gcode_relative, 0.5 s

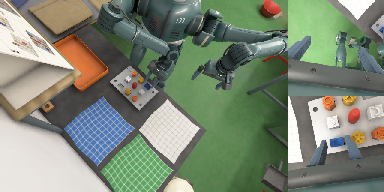R 381 33 74, 46 -20 -86, -41 -91 0, 42. L 356 270 237, 0 0 -100, 0 -100 0, 110. Base. Camera 769 12 800, -39 2 -92, -33 93 16

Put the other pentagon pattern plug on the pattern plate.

T1 G91 G1 X29.3 Y-64.4 Z22.7 A-0.1 B0.2 C-1.3 S41.9
